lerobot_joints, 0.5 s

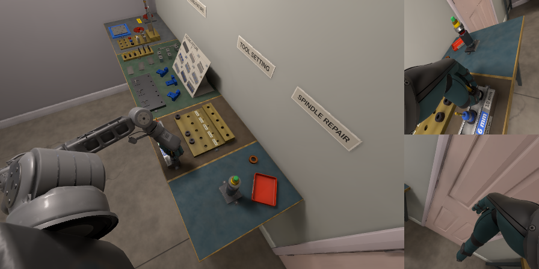R joints -1 70 49 135 85 -107 31, 344 -400 484, 0 0 -100, 100 0 0, 96, tips 15 -12 123, 21 106 124, 4 106 125, -13 107 122. L joints -50 31 40 117 82 -69 -67, 246 459 69, 0 0 -100, -70 71 1, 18, tips 16 -30 124, 24 -63 125, 6 -62 125, -10 -43 56. Torso joints 688. Base. Head 63 56. Camera 192 64 782, 25 50 -83, 89 -45 0
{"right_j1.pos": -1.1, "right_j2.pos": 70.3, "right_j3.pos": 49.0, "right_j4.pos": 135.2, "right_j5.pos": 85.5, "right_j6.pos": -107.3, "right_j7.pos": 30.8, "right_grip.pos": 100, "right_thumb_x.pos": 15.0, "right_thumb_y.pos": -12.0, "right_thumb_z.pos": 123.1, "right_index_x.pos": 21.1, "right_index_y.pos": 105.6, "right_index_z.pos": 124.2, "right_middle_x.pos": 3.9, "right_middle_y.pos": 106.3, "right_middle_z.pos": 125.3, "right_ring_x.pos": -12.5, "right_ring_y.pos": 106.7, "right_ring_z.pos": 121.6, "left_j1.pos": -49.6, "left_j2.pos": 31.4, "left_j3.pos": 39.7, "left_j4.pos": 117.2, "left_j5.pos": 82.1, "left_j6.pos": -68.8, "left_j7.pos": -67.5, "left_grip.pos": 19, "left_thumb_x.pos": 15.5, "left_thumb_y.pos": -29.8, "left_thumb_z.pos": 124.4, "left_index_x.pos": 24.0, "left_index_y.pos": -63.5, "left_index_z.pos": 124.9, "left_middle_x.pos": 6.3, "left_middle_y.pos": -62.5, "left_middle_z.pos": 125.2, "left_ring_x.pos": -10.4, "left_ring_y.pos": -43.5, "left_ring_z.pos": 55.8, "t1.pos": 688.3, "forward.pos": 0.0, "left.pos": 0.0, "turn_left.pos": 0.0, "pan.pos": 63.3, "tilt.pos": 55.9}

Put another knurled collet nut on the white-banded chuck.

{"right_j1.pos": -1.1, "right_j2.pos": 70.3, "right_j3.pos": 49.1, "right_j4.pos": 135.2, "right_j5.pos": 85.5, "right_j6.pos": -107.3, "right_j7.pos": 30.8, "right_grip.pos": 100, "right_thumb_x.pos": 14.9, "right_thumb_y.pos": -12.0, "right_thumb_z.pos": 123.1, "right_index_x.pos": 21.1, "right_index_y.pos": 105.6, "right_index_z.pos": 124.3, "right_middle_x.pos": 3.9, "right_middle_y.pos": 106.3, "right_middle_z.pos": 125.3, "right_ring_x.pos": -12.6, "right_ring_y.pos": 106.7, "right_ring_z.pos": 121.6, "left_j1.pos": -41.4, "left_j2.pos": 51.6, "left_j3.pos": 27.6, "left_j4.pos": 105.5, "left_j5.pos": 93.4, "left_j6.pos": -88.7, "left_j7.pos": -105.3, "left_grip.pos": 4, "left_thumb_x.pos": 15.5, "left_thumb_y.pos": -46.6, "left_thumb_z.pos": 119.4, "left_index_x.pos": 22.7, "left_index_y.pos": -56.7, "left_index_z.pos": 123.0, "left_middle_x.pos": 6.1, "left_middle_y.pos": -54.5, "left_middle_z.pos": 122.2, "left_ring_x.pos": -10.4, "left_ring_y.pos": -43.0, "left_ring_z.pos": 55.7, "t1.pos": 688.2, "forward.pos": 0.0, "left.pos": 0.0, "turn_left.pos": 0.0, "pan.pos": 63.2, "tilt.pos": 55.9}
